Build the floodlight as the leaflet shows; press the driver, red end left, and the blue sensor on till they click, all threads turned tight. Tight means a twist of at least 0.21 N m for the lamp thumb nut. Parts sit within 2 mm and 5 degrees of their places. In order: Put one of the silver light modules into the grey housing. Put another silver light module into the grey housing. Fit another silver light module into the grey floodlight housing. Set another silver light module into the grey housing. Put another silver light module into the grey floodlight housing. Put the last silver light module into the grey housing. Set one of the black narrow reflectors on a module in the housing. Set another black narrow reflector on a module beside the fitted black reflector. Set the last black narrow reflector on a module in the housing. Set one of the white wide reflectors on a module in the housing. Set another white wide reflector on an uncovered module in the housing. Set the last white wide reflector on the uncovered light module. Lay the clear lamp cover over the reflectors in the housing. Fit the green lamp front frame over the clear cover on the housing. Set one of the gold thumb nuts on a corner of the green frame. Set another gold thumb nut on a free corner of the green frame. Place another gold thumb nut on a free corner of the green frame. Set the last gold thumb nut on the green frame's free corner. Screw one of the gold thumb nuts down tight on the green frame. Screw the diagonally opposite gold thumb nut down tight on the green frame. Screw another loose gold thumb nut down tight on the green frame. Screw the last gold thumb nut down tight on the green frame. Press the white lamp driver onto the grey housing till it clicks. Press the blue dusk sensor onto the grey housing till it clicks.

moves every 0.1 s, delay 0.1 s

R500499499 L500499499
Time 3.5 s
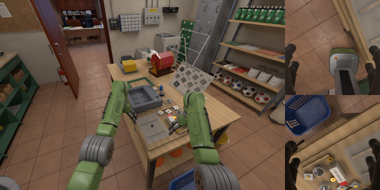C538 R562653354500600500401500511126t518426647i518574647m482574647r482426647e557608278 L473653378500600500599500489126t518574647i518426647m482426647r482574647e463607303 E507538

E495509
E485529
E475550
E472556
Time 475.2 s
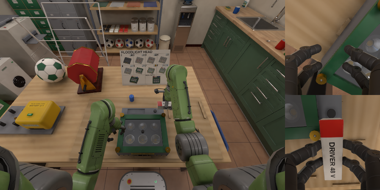C552 R539654353501600500503500600030t518477646i518523646m482523646r482477646e549620281 L465664309500600500582500557040t519528646i518472647m482472646r482528646e453622236 E500552

R444503500
R445505500500499501500
R445508500
R446510500501499500500
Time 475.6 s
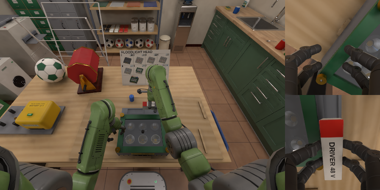C552 R515656353501600499502501600030t518477646i518523646m482523646r482477646e540621285 L465664309500600500582500557040t519528646i518472647m482472646r482528646e453622236 E500552

R450512500
R456512500501499501500
R469511499
R482508499
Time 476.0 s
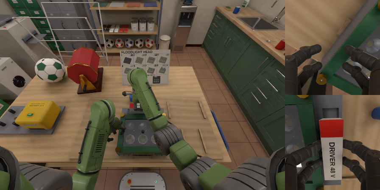C552 R495662353501600500500500600030t518477646i518523646m482523646r482477646e530624289 L465664309500600500582500557040t519528646i518472647m482472646r482528646e453622236 E500552

R493503499
hold
R502498499
hold
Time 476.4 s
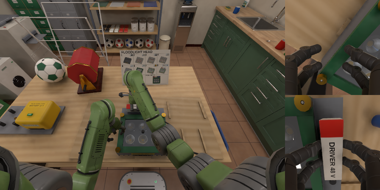C552 R492664353500600500500500600030t518477646i518523646m482523646r482477646e528626290 L465664309500600500582500557040t519528646i518472647m482472646r482528646e453622236 E500552

hold
Re502479497
R501499500
hold
hold
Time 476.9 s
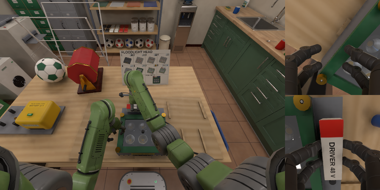C552 R492664354500600500500500600030t518477646i518523646m482523646r482477646e528626290 L465664309500600500582500557040t519528646i518472647m482472646r482528646e453622236 E500552

hold
R502501497
R502503496
R502506497
R501508498
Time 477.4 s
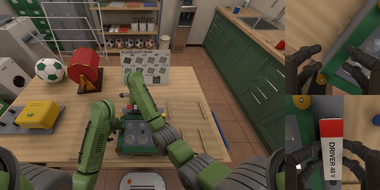C552 R493665353500600500500500600030t518477646i518523646m482523646r482477646e528627289 L465664309500600500582500557040t519528646i518472647m482472646r482528646e453622236 E500552

R500508499
R500507499
hold
hold
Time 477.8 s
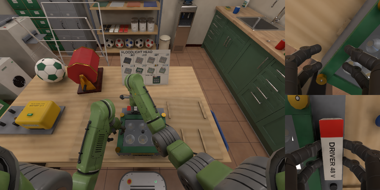C552 R493669353500600500500500600030t518477646i518523646m482523646r482477646e529629288 L465664309500600500582500557040t519528646i518472647m482472646r482528646e453622236 E500552

hold
hold
R501502499
R501505499
R501507499
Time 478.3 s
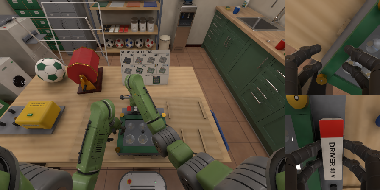C552 R493669353500600500500500600030t518477646i518522646m482523646r482477646e529629288 L465664309500600500582500557040t519528646i518472647m482472646r482528646e453622236 E500552

R501511498
R501512498m500467484
hold
R501506499t500525490i500465483m500466484r500535484
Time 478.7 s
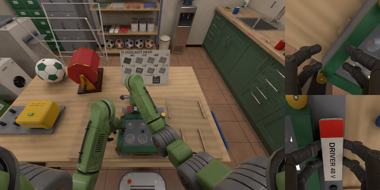C552 R492670354500600501500499600029t518477646i518523646m482523646r482477646e528630290 L465664310500600500582500557040t519528646i518472647m482472646r482528646e453622238 E500552

R501500499t500525489i500464482m500465483r500535483
R501497499
R501494499
hold
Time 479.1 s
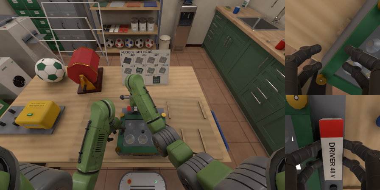C552 R493669353500600500500500600030t518477646i518522646m482523646r482477646e529629288 L465664309500600500582500557040t519528646i518472647m482472646r482528646e453622236 E500552

hold
hold
hold
R501496499
R501498499t500520493i500472489m500473489r500528489
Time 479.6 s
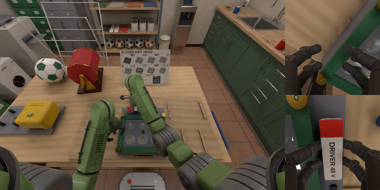C552 R493669353500600500500500600030t518477646i518523646m482523646r482477646e529629288 L465664309500600500582500557040t519528646i518472647m482472646r482528646e453622235 E500552

Rt500507498i500490497m500490497r500510497
Rt500499500i500501500m500501500r500499500
Rt500499500i500501500m500501500
Rt500499500i500501500m500501500r500499500
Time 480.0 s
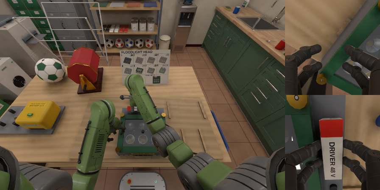C552 R493669353500600500500500600034t518475646i518524647m482525647r482475646e529629288 L465664309500600500582500557040t519528646i518472647m482472646r482528646e453622236 E500552

Rt500499500i500502500m500502500r500499500
R501500498t500496500i500506500m500506500r500496500
Rt500494500m500505500r500495500
Rt500497500
Rr500498500
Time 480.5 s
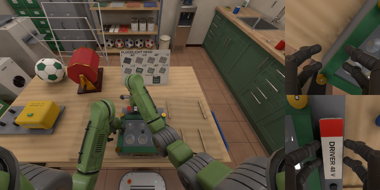C552 R493669353500600500500500600043t518471647i518529647m482529647r482471647e529629288 L465664309500600500582500557040t519528646i518472647m482472646r482528646e453622236 E500552

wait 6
Rt500497500i500502500m500503500r500497500
R501498499t500496500i500503500m500504500
R501497499r500497500
R501497499
